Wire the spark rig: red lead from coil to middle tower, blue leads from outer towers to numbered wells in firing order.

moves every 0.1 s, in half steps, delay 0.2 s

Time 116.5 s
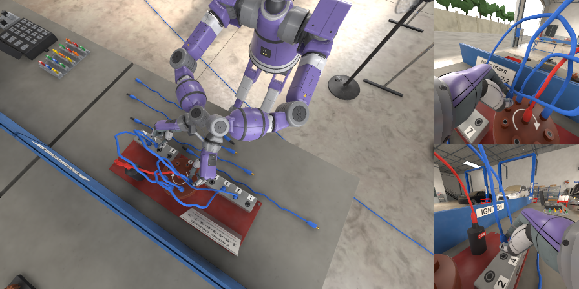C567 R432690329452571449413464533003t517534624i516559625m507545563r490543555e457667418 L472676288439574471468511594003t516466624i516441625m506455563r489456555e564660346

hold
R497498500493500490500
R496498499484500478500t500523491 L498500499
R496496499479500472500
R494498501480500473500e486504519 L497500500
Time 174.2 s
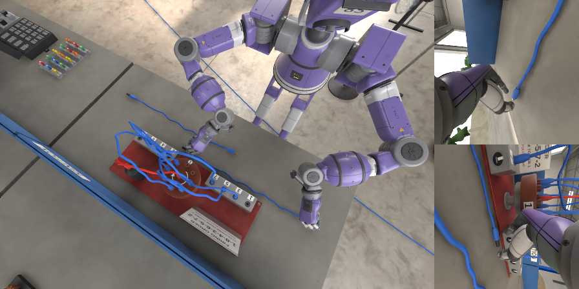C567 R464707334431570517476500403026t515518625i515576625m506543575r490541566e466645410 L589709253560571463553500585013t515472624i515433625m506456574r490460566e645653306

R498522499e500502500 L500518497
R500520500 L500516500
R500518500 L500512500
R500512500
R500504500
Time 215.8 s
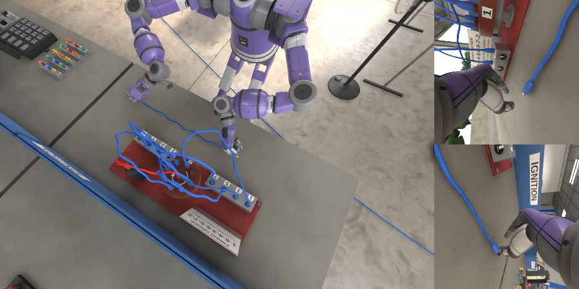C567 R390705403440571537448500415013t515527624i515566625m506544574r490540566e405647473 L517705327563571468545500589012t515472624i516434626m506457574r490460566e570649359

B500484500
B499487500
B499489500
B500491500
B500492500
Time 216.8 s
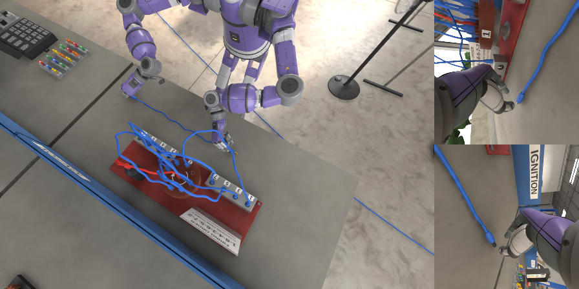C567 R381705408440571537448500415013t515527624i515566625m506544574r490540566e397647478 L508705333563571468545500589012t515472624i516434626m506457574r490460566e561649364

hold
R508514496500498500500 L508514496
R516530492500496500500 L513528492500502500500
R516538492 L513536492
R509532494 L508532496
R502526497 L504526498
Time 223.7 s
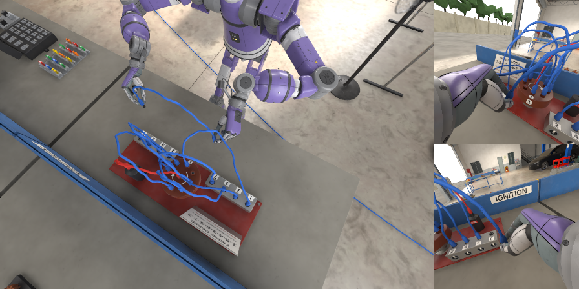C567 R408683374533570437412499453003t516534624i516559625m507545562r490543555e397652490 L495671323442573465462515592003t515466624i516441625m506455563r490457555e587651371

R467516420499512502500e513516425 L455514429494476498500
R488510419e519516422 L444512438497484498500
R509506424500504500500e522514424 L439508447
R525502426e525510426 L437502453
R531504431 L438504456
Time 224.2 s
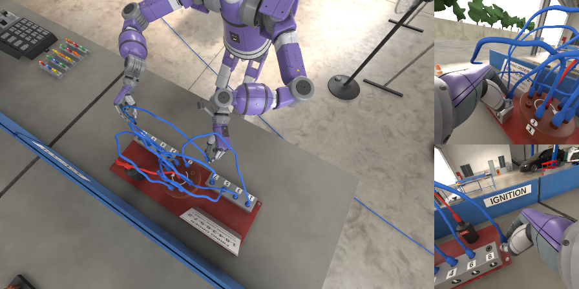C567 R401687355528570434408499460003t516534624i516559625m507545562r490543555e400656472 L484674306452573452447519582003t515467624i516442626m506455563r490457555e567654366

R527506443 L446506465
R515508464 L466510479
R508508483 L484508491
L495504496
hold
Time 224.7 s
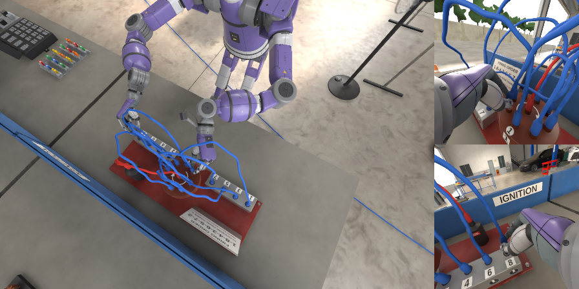C567 R407689343528570434408499460003t516534624i516559625m507545562r490543555e406658459 L473676299452573451447519582003t515467624i516442626m506455563r490457555e554655366

hold
hold
hold
hold
hold
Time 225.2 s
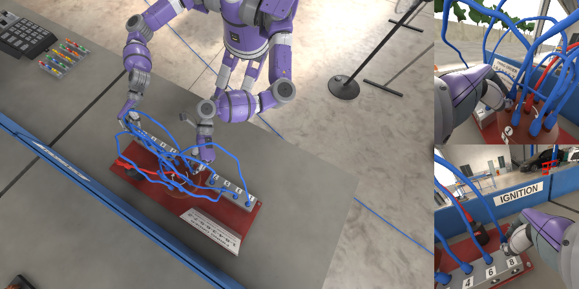C567 R407689343527570434408499460003t516534624i516559625m507545562r490543555e406658459 L473676298452573451447520582003t515467624i516442626m506455563r490457555e554655366

hold
L500498497511498508500
L501498496522498517500e504488495
L502496494532498521500
L504496495530498520500
L501496498519500512500
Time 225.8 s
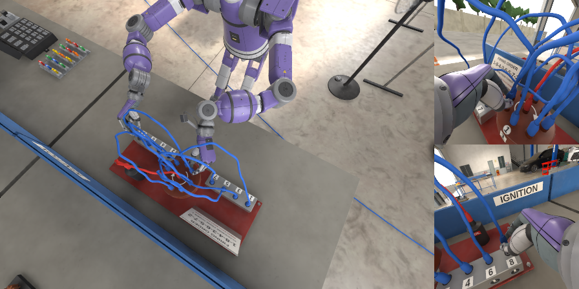C567 R407689343528570434408499460003t516534624i516559625m507545562r490543555e406658459 L473676298446574460445504583003t515467624i516442626m506455563r490457555e555654365

L500500500506500505500
hold
L500498500500500500500
hold
hold
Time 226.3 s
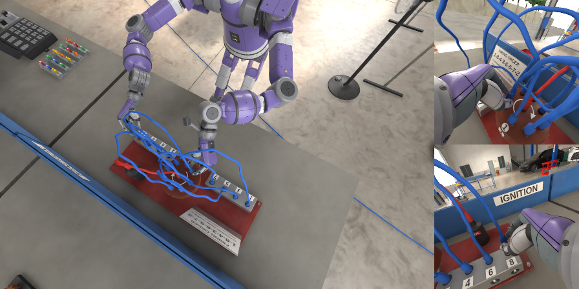C567 R407689343527570434408499460003t516534624i516559625m507545562r490543555e406658459 L473676298442574466444494583003t515467624i516442626m506455563r490457555e555653365

hold
hold
L500502500
R500506500500498500500 L500508500
R500514500502498501500 L500514500500500497500t503474490i505526488
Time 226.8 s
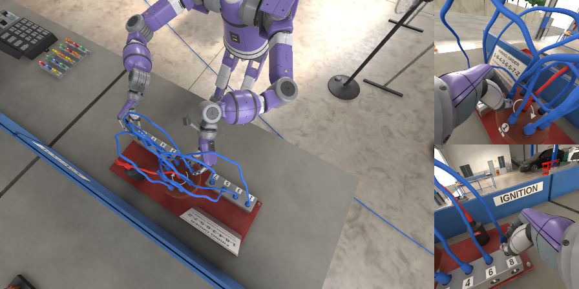C567 R407689343527570434408499460003t516534624i516559625m507545562r490543555e406658459 L473676298442574466444494583003t515467624i516442626m506455563r490457555e555653365

R500520500 L500516500
R501516498 L500514500
R501510498 L500512500
hold
hold
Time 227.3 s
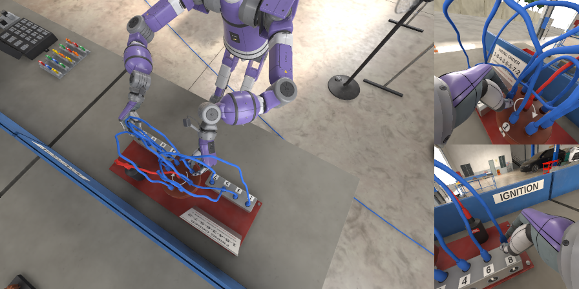C567 R407693343528570435409498459003t516534624i516559625m507545562r490543555e406660459 L473678298442574466444495583003t515467624i516442626m506455563r490457555e555654365

hold
hold
R500500500
Rt502524490i505475489
L500500500
L500490500
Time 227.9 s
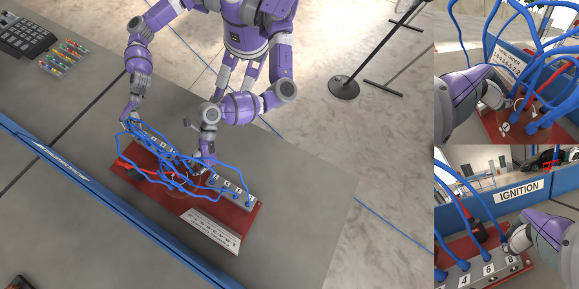C567 R407693343528570435409498460003t516534624i516559625m507545562r490543555e406660459 L473678298442574466444495583003t515467624i516442626m506455563r490457555e555654365

L500488500
hold
hold
hold
hold
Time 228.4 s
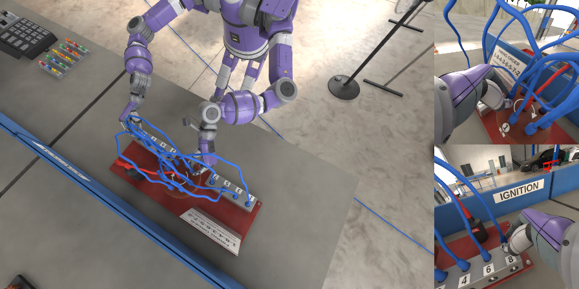C567 R407693343528571435409498460003t515534624i516559625m507545562r490543555e406660459 L473676298443575466444495583003t514467624i516442626m506455563r490457555e554654365

hold
hold
hold
L500502500495502506500
L502502501490502513500
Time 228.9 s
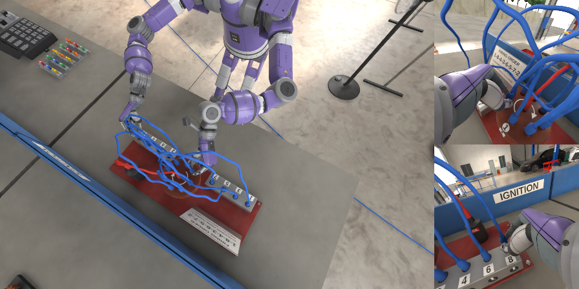C567 R407693343528571435409498460003t515534624i516559625m507545562r490543555e406660459 L473676298443575466444495583003t514467624i516442626m506455563r490457555e554654365

L503504500489500514500
L502502501493500512500
L500504500495500506500t505474489
L500508500498500503500
L501512498
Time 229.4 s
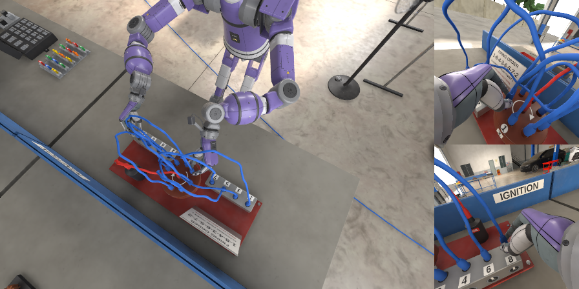C567 R407693343528571435409498460003t515534624i516559625m507545562r490543555e406660459 L473676298436567462446495584003t514467624i516442626m506455563r490457555e559657366

L500514500
L500510500
hold
hold
hold
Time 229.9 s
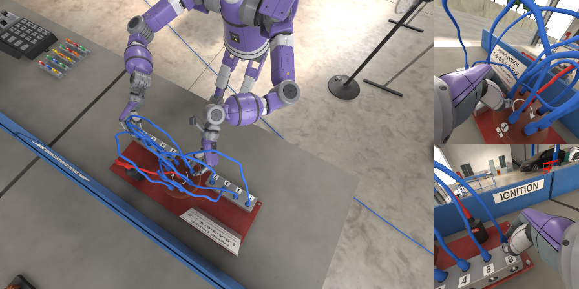C567 R407693343528570435409498460003t515534624i516559625m507545562r490543555e406660459 L473678298435566462445495584003t514466624i516442626m506455563r490457555e559658367

R500510500t504528488i506471486 L498510499t505470487i506530485
R500520500t505535483i508465481 L498516499t506463482i507536480e500500500
R498526499t505536482i508464480 L500522500t506462481i508537479e502500501
R498532499 L500522500
R501530498 L500528500i508537478
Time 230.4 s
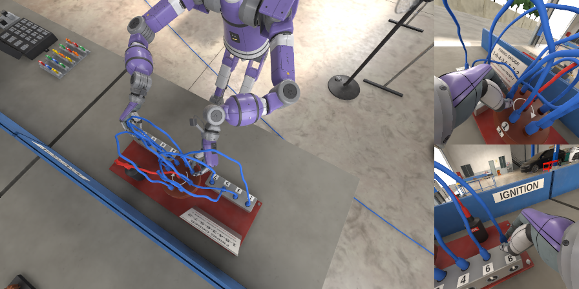C567 R407695343528570434409498460002t516535624i516559625m507545562r490543555e407661459 L473680298435565461445495584003t515466624i516442626m506455563r490457555e559658367

R500536500 L498530499
R500536497 L497532498
R500526497
L498524499
hold
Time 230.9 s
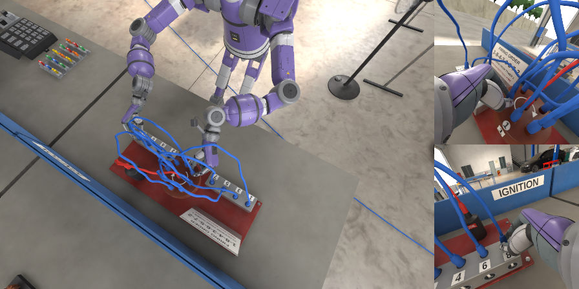C567 R407698343528570434409498459002t517535624i516559625m507545562r490543555e408663459 L473682298435565461446496584003t517467624i516442625m506455563r490457555e559659367

hold
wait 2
R500514497503500500500t500519493i503480492 L498516499t501479493i503520492
R501508498t500501500i500499500e497494500 L498508499501500498500t499500500i500501500
R501502498500500500500t500499500i500501500 L500502500t500501500i500499500
R500496500t500499500i500501500 L500496500500500500500t500501500i500498500
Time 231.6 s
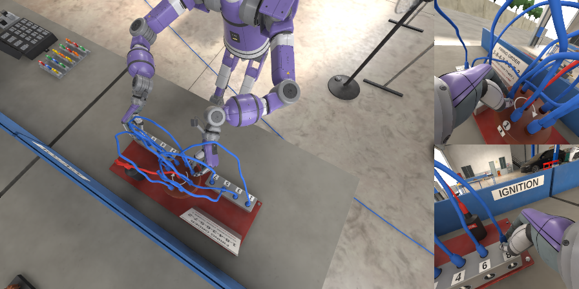C567 R407698343528570434409498459004t517534624i516559625m507545562r490543555e407663460 L473681298435565461446496584004t516468625i516442626m506455563r490457555e559659367

R500494500t500499500i500502500 L501492498t500501499i500498499
Rt500498500i500502500 L503492500t500502499
R496494509t500495500i500505500m500499504r500499504 L511492506t500505500i500494500m500502503r500502504
R489492524t499495500i500504500m500500505r500499505 L521492516t499504500i499495500m500502504r500503506
R477488550t499497500m500497506r500499505 L543490529t499502500m500501507r500502508
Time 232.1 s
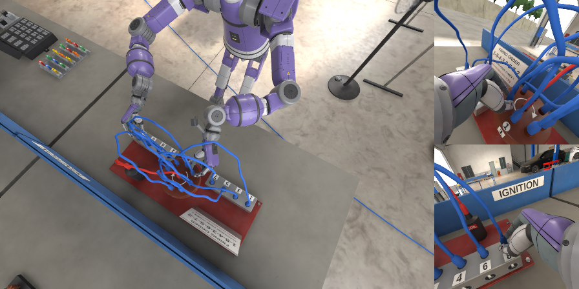C567 R406697344528569434409497459009t517530624i516563626m507545563r490543556e407662461 L474680298435565461445496584010t516472624i516438625m506456564r490457556e561659367

R469486572t499500500m500499506r500499506 L564486545t499499500m500500506e577492510
R475484591m499501504r500499505 L576482559m500500503r500500504e591486515
R490484600m499501504r500499504 L576482569500502500500m500500502r500500503e592484521
R516482602t499500500 L569482579m500500502e584486525
R537484595m500499503 L557484577e569484524
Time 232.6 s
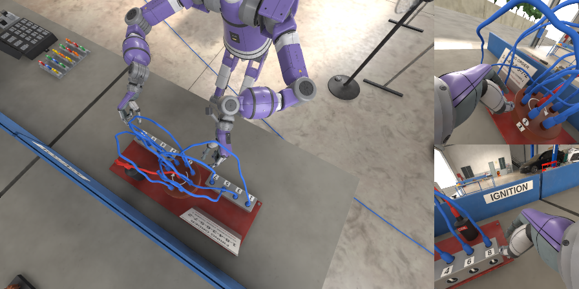C567 R401693362527569433409497460013t516528625i516566626m506544571r490541565e400659479 L489676310434564461446496584012t515473624i515434625m506457571r490460565e579656370

R533490562r500500501 L535490554m500500502
Lm500499502
R503504500
hold
L500500500
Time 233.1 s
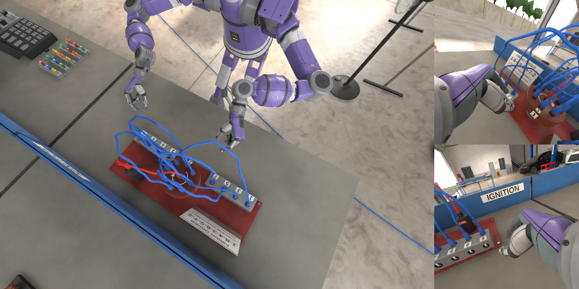C567 R407691375527569433409497460012t515528625i516566626m506543574r490540566e398656490 L497674321434565461446496584012t515473624i515434625m506457574r490460566e588654373

hold
L502500501
hold
hold
hold
R510472527500492500500t500495500i499505500 L504490528500522497500t500506500i500494500
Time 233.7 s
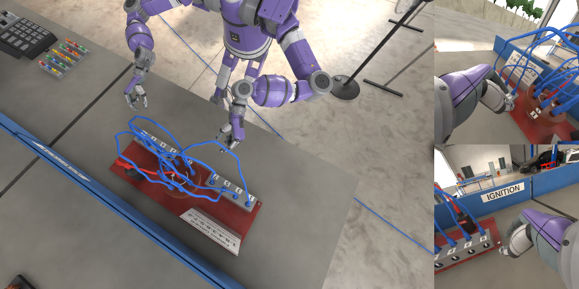C567 R407691375528570434409497459012t515528625i516566626m506543574r490540566e398656490 L497674321434565461446496584012t515473624i515434625m506457574r490460566e588654373

R519444554501484498500t500489500i499510500 L508478556499544494500t500512500i500488500
R525426571503478500500t500484500i499515500 L514468575496558495500t500516500i500484500
R526428569503478500500i500512500 L511468576498558496500
R524432565501478498500 L507472570499558494500
R524430565501478498500 L506472569500558493500
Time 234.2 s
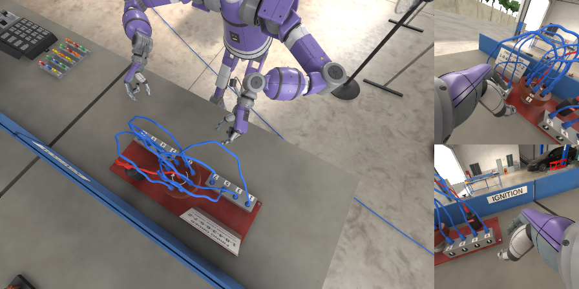C567 R412678387536570438414498448033t515513625i515580626m506543574r490540566e397647503 L499669335427567484477499597035t515487624i515419625m506457574r490460566e602647380

R525430566503478500500 L507470570499558494500
R524432565503480500500 L509470569499556494500
R516456542501486498500 L505480544500536497500
L501492518498516499500
R500500500 L499500502500504500500
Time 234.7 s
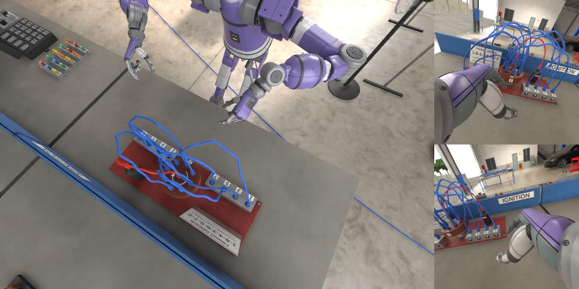C567 R418662403546571446424499435037t515511625i515583626m506543574r490540566e400635519 L502662352431571515521500598038t515489624i515417625m506457574r490460566e613637388

hold
hold
hold
hold
hold
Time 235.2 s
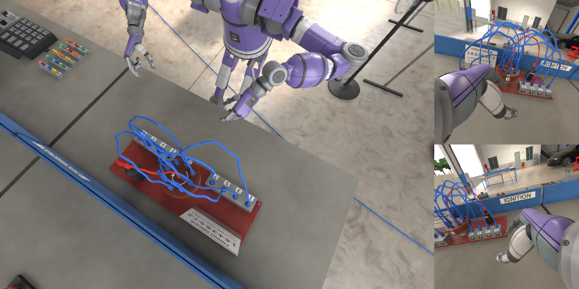C567 R418662403546571446424500434037t515511625i515583626m506543574r490540566e400635519 L501662352431571516523500597038t515489624i515417625m506457574r490460566e613637388

hold
hold
hold
hold
hold
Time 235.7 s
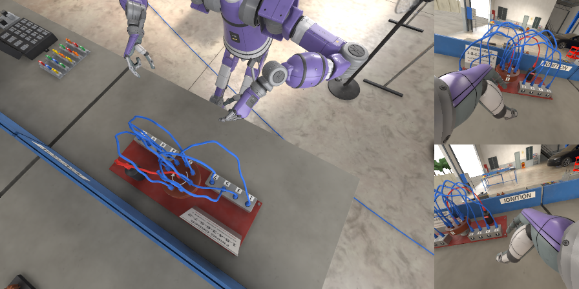C567 R418662403546571446424500435037t515511625i515583626m506543574r490540566e400635519 L501662352431571516523500597038t515489624i515417625m506457574r490460566e613637388

hold
hold
hold
hold
hold
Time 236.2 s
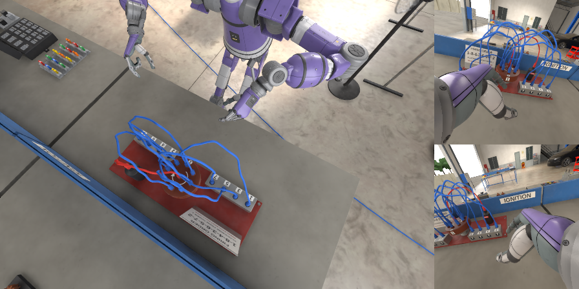C567 R418662403546571446424500435037t515511625i515583626m506543574r490540566e400635519 L501662352431571516523500597038t515489624i515417625m506457574r490460566e613637388

done
